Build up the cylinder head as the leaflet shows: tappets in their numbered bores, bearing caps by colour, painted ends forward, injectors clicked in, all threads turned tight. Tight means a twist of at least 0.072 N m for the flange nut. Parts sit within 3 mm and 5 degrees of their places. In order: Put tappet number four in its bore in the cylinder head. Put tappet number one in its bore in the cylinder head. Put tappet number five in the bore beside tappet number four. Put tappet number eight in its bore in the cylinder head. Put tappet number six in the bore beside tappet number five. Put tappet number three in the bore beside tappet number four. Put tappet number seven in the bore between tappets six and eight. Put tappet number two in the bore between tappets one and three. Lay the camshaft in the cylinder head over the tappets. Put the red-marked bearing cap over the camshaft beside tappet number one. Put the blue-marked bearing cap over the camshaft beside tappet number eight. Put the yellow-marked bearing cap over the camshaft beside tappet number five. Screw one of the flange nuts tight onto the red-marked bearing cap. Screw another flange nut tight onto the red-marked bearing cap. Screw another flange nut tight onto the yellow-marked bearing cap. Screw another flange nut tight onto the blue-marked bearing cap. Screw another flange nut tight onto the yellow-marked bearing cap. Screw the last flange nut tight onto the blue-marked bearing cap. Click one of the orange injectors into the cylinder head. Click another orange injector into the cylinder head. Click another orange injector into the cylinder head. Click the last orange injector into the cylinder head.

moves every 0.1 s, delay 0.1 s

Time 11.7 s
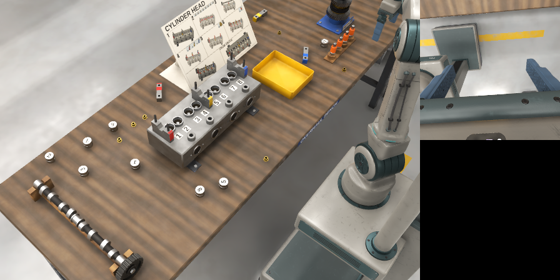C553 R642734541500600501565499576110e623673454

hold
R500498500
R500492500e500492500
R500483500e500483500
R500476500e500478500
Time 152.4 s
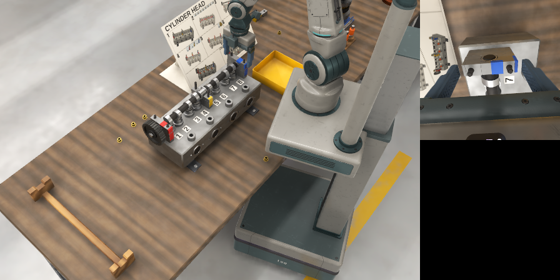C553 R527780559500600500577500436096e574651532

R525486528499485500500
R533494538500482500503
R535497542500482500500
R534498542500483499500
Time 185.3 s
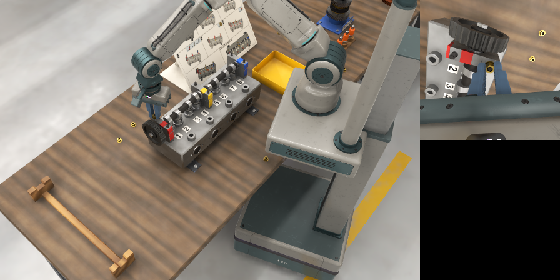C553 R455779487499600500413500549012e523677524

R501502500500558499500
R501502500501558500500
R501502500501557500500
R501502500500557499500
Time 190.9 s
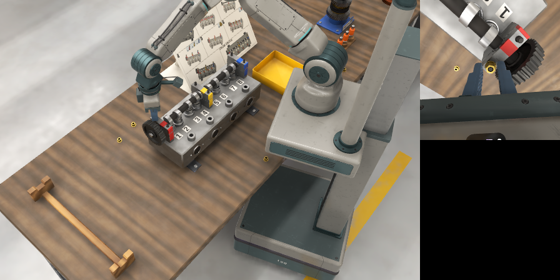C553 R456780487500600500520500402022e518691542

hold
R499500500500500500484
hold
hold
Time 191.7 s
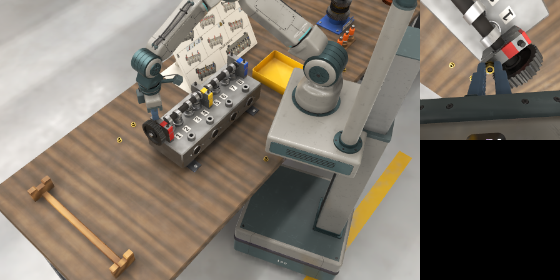C553 R456780487501600499523499403012e518692543

R500499500501528500500
R500500500501542500500
R500500500501551500500
R500500500501556500500
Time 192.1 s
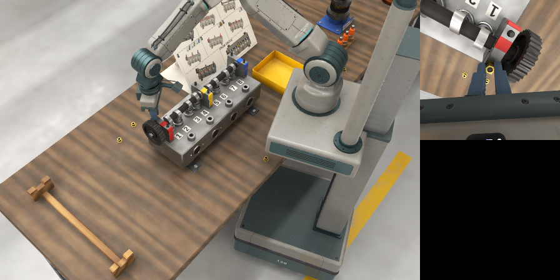C553 R456780487501600500468500405012e519688538

R500500500501557500500e505487486
R501500500501557500500
R501500500501557500500
R501500500501557500500
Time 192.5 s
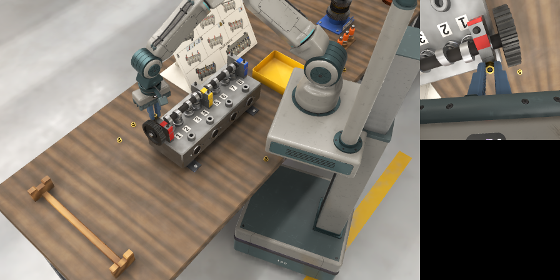C553 R455780487500600500409500459012e521682531

R501500500501557500500
R501500500500557500500
R501500500500557500500
R501500500501557500500e503493484
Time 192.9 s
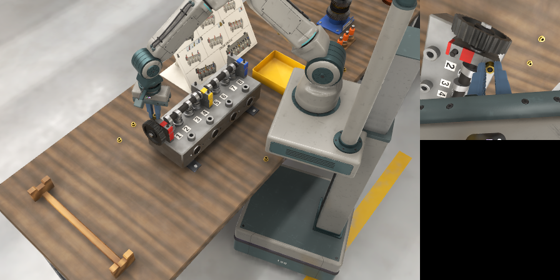C553 R455780487500600499405500530012e523679525

R501500500501557500500
R501500500500557500500
R501500500500557500500
R501500501500557500500
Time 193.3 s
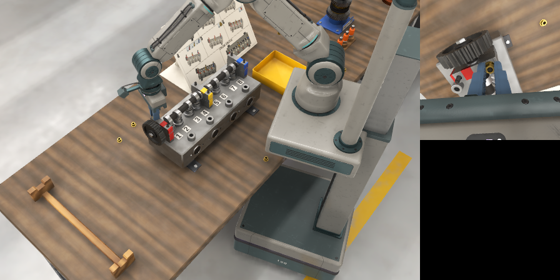C553 R455780487500600500458500591012e524675518

R501500501500557499500
R501500501500557499500
R501500500501557500500
R501500500501557500500
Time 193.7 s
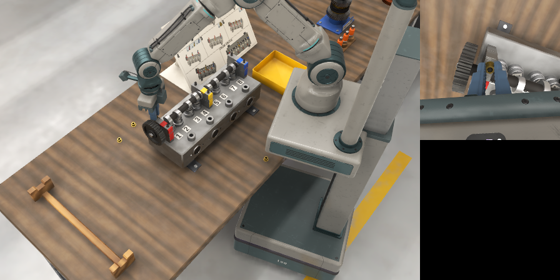C553 R455780487500600500548500588012e526673509

R501500500501557500500
R502501501500557500500
R502501501500557500500
R502501501501557499500e502500486
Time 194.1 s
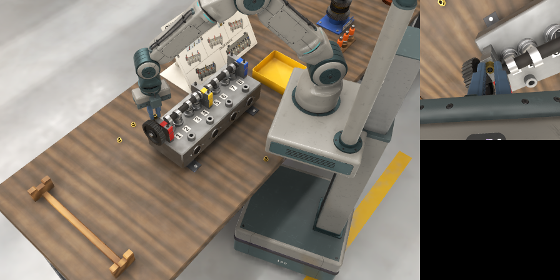C553 R455780487499600499594501533012e527672503

R502501501501557499500
R502501501501557499500
R502501501501557500500
R502501501501557500500
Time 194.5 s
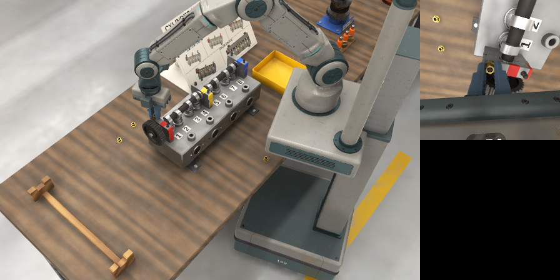C553 R455780487500600499588500453012e528672497

R502501501501556499500
R502501501501547499500
R502501501501535499510
R502501501501519500500
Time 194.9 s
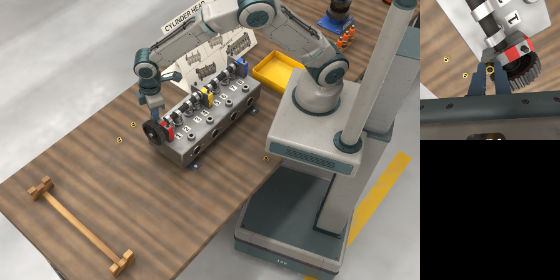C553 R455780487500600499534499406013e529673489

R501500500501507500500
hold
R500500500500498500500
R500500501500487500500
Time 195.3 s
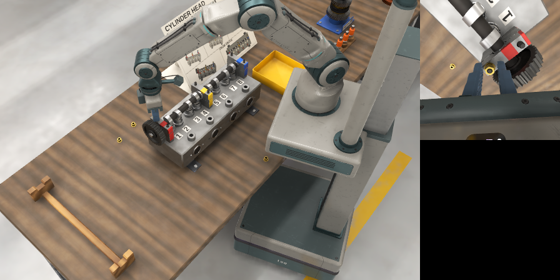C553 R456780487500600500523500403022e530673487

R500500501500474500500
R500500500499459500500
R500500500499448500500
R500500501499444500500
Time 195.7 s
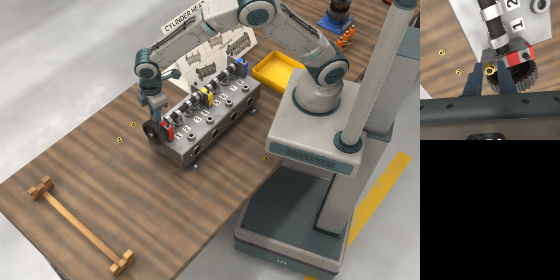C553 R456780487500600500563500422022e529673491

R500499500500443500500
R500499500500443500500
R500500500500443499500
R500500501499443499500
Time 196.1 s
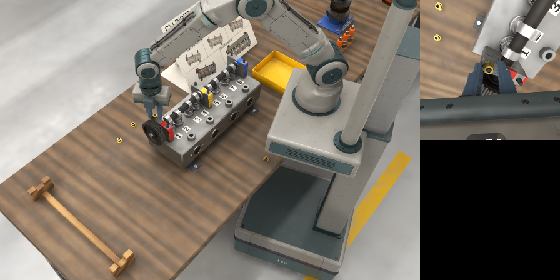C553 R456780487500600500600500494022e528672497

R499500500499443500500
R500500500499443500500
R500500500500443500500
R500500500500443500500
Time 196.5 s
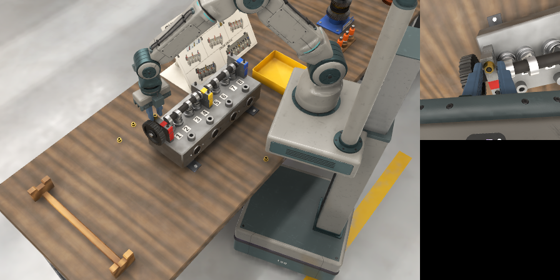C553 R456780487500600500572500569022e527673504

R500500500499443500500
R500500500499443499500
R500500500500443500500
R500500500500443500500
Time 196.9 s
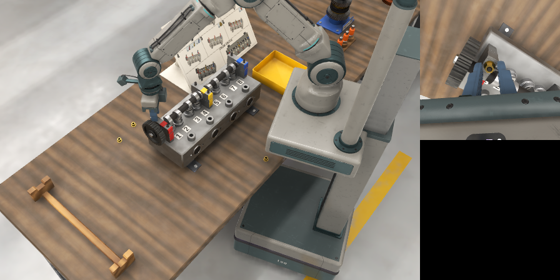C553 R455780487500600500487500599022e525674513

R500499500500443500500e496507520
R500499500499443500500
R500500500499443500500
R500500500500443500500
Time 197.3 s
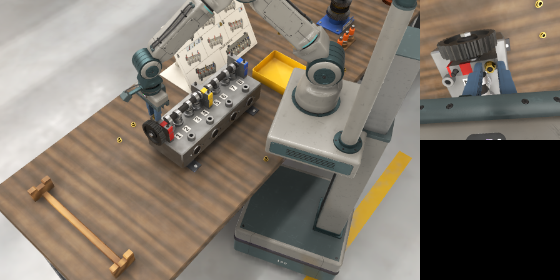C553 R455780487500600499424500565022e524676519

R500500500500443500500
R500500500500443500500
R500500500500443500500
R500500500500443500500
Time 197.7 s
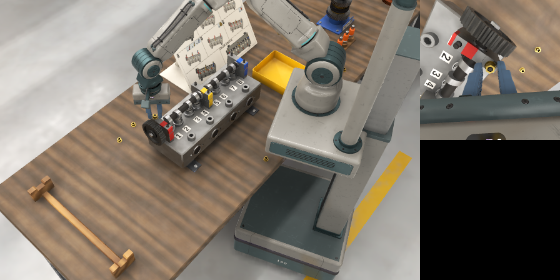C553 R455780487500600500401500488022e522679527

R500500500500443500500
R500500500500443500500e494514520
R500500500500443499500
R500500501500443499500
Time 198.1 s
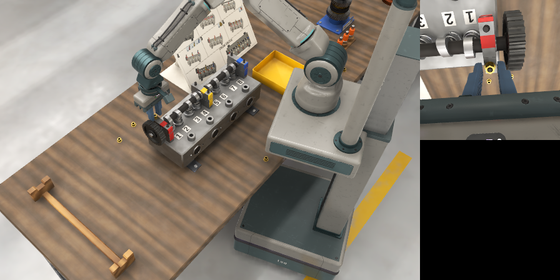C553 R456780487500600500442500418022e520684534

R500500500499445500500
R501500500499453500500
R500500501500465500500
R500500500500480500500
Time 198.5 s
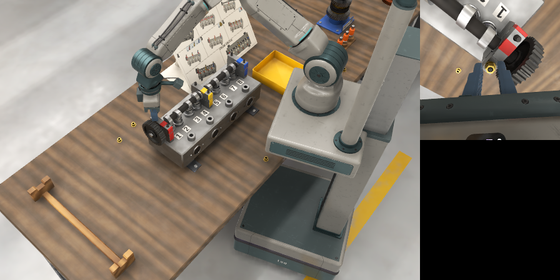C553 R456780487500600500517500401022e518690541

hold
hold
R500500500500501500484
hold
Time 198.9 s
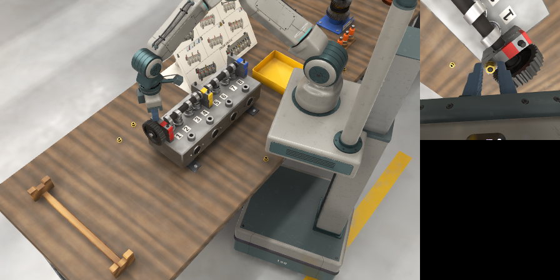C553 R456780487500600500523500403022e518691541

R500500500500500500500
hold
hold
hold
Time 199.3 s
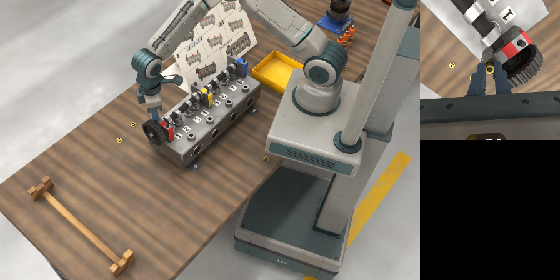C553 R456780487500600500523500403012e518691541

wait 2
R500500500500512500500
R500500500500526500500
R501500500500540500500
R501500500501549500500e504489488
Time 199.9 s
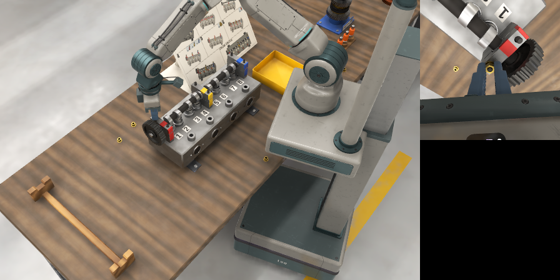C553 R455780487500600499505499400012e519689540

R501500500501554500500
R501500500501555500500
R501500500500555500500
R501500500500555500500
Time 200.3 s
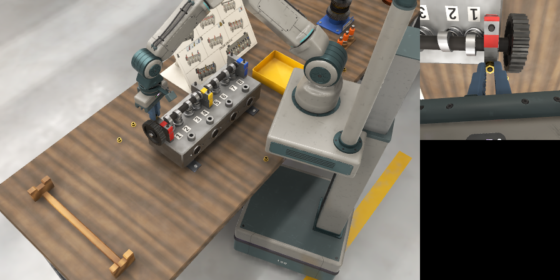C553 R455780487500600500428500430012e521683533

R501500500500555500500
R501501500501555499500
R501501500501555499500
R501501500501555500500
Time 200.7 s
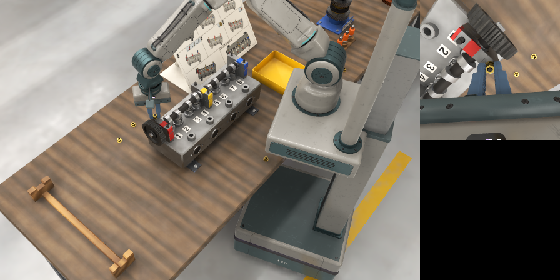C553 R455780487500600500400500503012e523679525

R501501500500555500500e503493486
R501501500500555500500
R501501500500555499500
R501501500501555499500
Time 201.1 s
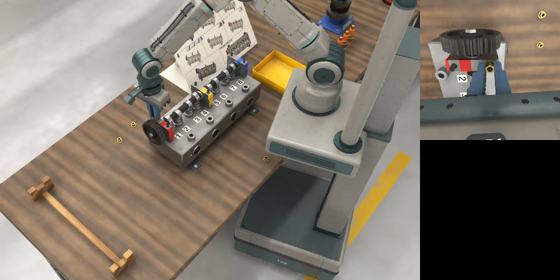C553 R455780487500600500426500567012e524676520

R501501500501554500500
R501501500500554500500
R501501501500555500500
R501501501500555500500
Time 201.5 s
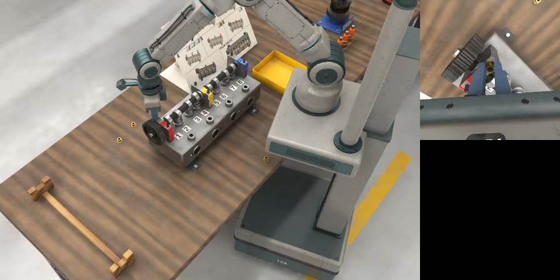C553 R455780487500600500496500600012e525674513

R501501501501555500500
R501501501501555499500
R501501501500555499500
R502501501501555500500e503499487
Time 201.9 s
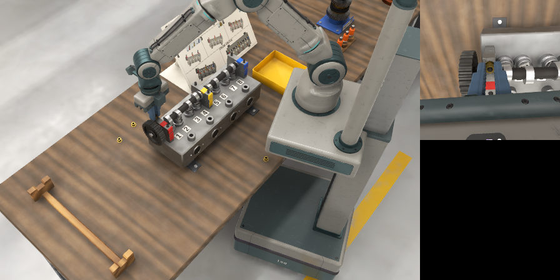C553 R455780487500600500569500572012e527673505

R502501501501555500500
R502501501501555500500
R502501501501555499500
R502501501501555499500
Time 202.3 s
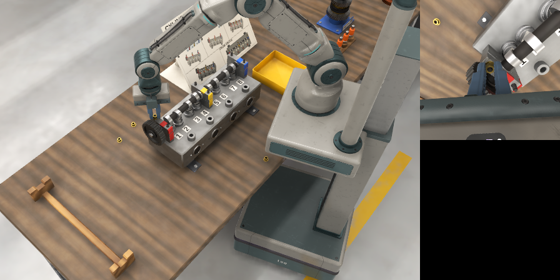C553 R455780487500600500600500501012e528672499

R502501501501555500500
R502501501501554500500
R502501501501549499500
R502501501501543499500
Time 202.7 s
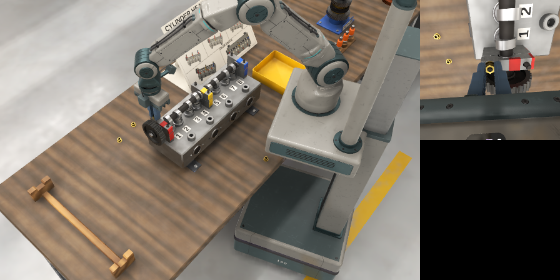C553 R455780487500600499564500423012e529673490

R502501501501536499500
R502501501501531500500
R502501501501525500500e502504484
R502501501500519499500e502505482
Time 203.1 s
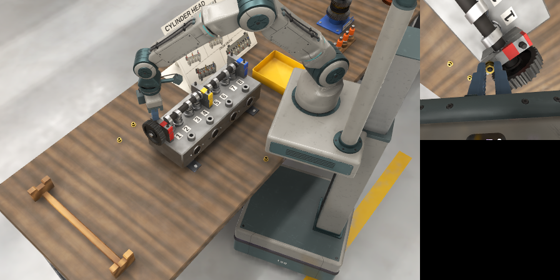C553 R455780487499600500519500402012e530674485

R502501501500513499500
R502501501501508499500e501503490
hold
hold
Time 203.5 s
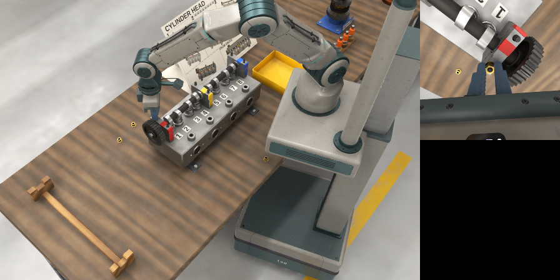C553 R455780487500600500503500400013e530675481

hold
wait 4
R501501501500500500510
hold
hold
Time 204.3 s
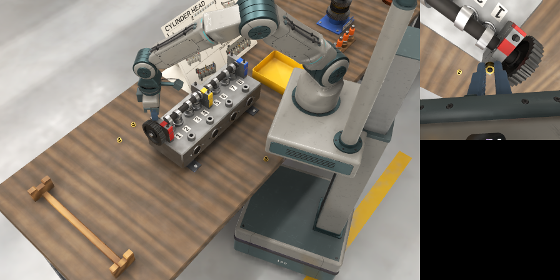C553 R455780487499600500502500400022e530675481

hold
R501497499e501501496
R501490500e504500492
R499479500500495500500e507496495
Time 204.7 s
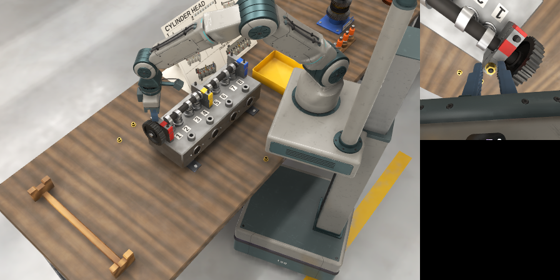C553 R456779487500600500502500400023e531675479

R496467501500486500500
R492467503500476500500
R488477506500468500500
R484491505500464499504
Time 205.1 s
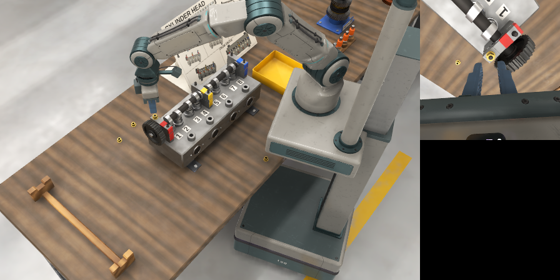C553 R454767488500600500527500404023e533672483

R481500506500462499500
R480506506499462500505
R479511507499462500500
R479514507499461500500
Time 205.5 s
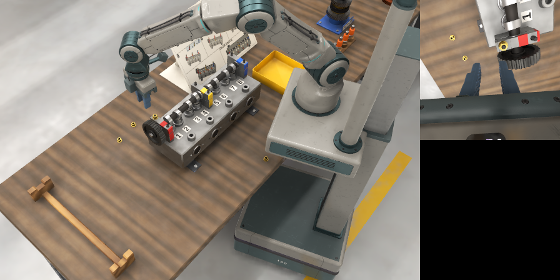C553 R445768490500600500573500432028e526677488

R479518506500461500500
R479520506500462500500
R479522506499462500500
R479525507499462500500
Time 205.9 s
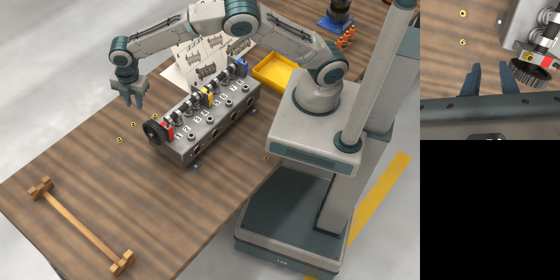C553 R437775493501600500598499482028e517685494

R479527508499462501500
R479529506499462501500
R479530506499461500500
R479533506500461500500
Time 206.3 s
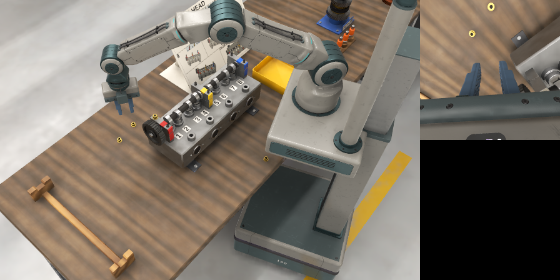C553 R429785496500600500595500530028e510694498

R480536507500462500500
R482540506499462501500
R483544505499463501500
R486543505500467501500
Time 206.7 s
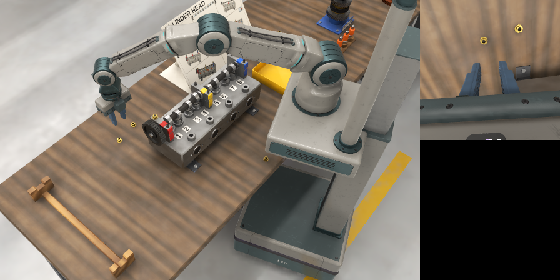C553 R420803499500600499559500581028e501715504

R491539503500474500500
R496530501500483500500
R499520500500492500500
R499510500
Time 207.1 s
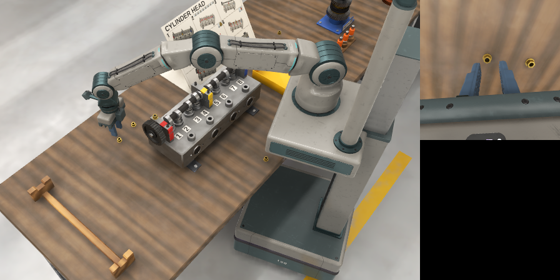C553 R416817500501600500531500595028e498726506

R500504500
hold
hold
hold
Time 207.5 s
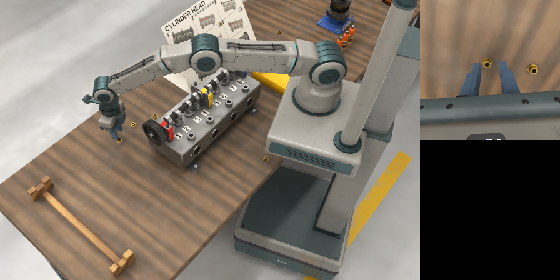C553 R416820500500600500529500596028e498728506

hold
R500499500500502500500
R500500499500505500500
R501501498500509501500
R501503497500512500500
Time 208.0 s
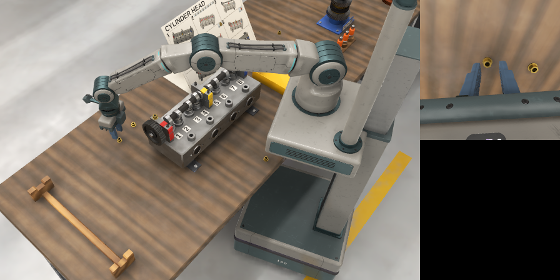C553 R416820500500600500534500594028e498728505

R501504497500513500500
R501507498500512500500
R501511499500509500500
R501514499500506500500
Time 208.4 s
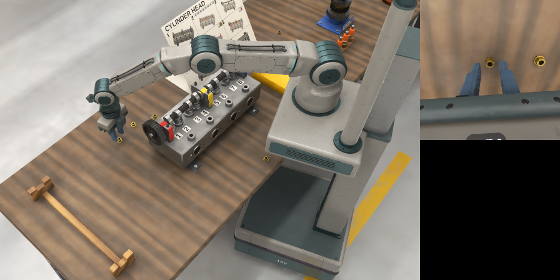C553 R417822499500600500548500587028e498729504

R501512499
R500507500
hold
R500502500
